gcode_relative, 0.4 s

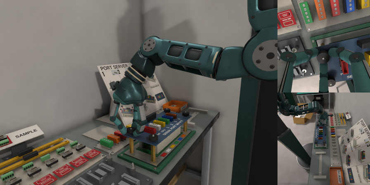R 253 -215 91, -1 -6 -100, -98 20 0, 27, tips 0 -22 152, 18 10 152, -19 11 152. Base. Camera 415 270 320, -35 -91 -22, -93 37 -3

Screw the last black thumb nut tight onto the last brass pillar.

G91 G1 X-0.5 Y0.0 Z-0.3 A2.9 B0.3 C46.5 S23.6
M100 (thumb) 0.0 1.9 0.2
M100 (index) -1.1 -0.9 0.1
M100 (middle) 1.3 -1.0 1.1
